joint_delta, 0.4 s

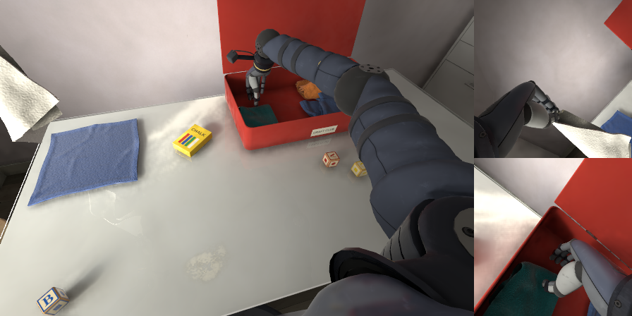R joints 81 39 -84 43 78 -64 21, 699 -411 56, -25 7 -97, 94 -24 -26, 45, tips 15 17 124, 21 77 125, 4 77 125, -13 77 122, -28 80 109. L joints 105 38 -65 84 67 -69 18, 671 163 467, 47 -2 -88, -79 43 -43, 0, tips 13 -37 125, 17 -50 125, 4 -49 127, -13 -47 122, -28 -49 110. Torso joints 581. Base. Head -28 50. Camera 118 -36 548, 57 -30 -77, -47 -88 0

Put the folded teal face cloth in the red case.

R490518498536492505522503t500498500i500502500m500501500r500502500l500501500 Lt505473489i502515494m501510495r500499500l500499500 B500500500 E500500
